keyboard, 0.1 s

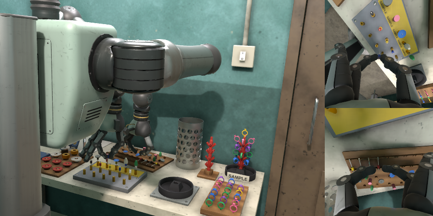R -73 456 1164, -4 100 3, -85 -5 52, 12, tips 0 -16 129, 23 100 131, 0 14 131, -23 102 129. L -164 394 992, -7 100 -4, 85 8 51, 2, tips 0 11 145, 23 -85 143, 0 -9 146, -23 -82 144. Base. Camera 500, 1 22 98, 100 -5 0

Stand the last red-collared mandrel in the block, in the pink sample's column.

R> f6 s1 L> d9 f6 s7 q1 j1 x2
